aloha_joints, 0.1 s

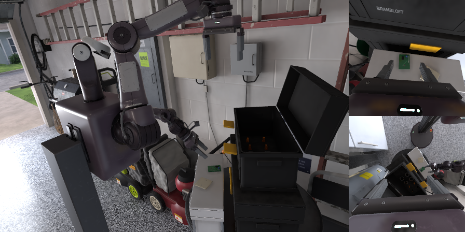R joints 170 -19 138 81 -56 115 85, 357 -364 1621, 0 0 -100, 0 100 0, 110. L joints 71 19 -92 94 -40 -25 -88, 507 -134 1089, 36 -54 -76, -82 -57 2, 72. Torso joints 932. Camera -305 -782 1749, 64 66 -38, 68 -73 -12
[1.244, 0.331, -1.597, 1.641, -0.700, -0.442, -1.531, 0.65, 2.970, -0.334, 2.402, 1.412, -0.985, 2.010, 1.475, 1.00, 0.932]

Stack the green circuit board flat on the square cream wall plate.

[1.209, 0.275, -1.627, 1.567, -0.654, -0.501, -1.528, 0.65, 2.970, -0.335, 2.401, 1.413, -0.984, 2.011, 1.476, 1.00, 0.932]
